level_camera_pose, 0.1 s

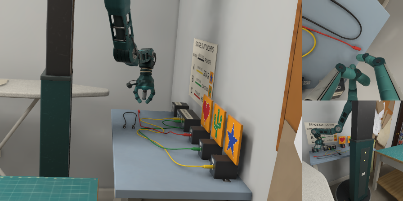R -6 426 1948, -1 93 36, -4 -36 93, 30, tips 0 30 106, 17 10 152, -17 10 152. Base. Camera 491, 2 21 98, 100 -7 0
R498606737499593536496464593030t500500500i500500500m500500500 B500500500

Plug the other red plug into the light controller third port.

R495609741496593536490464593029m500500499
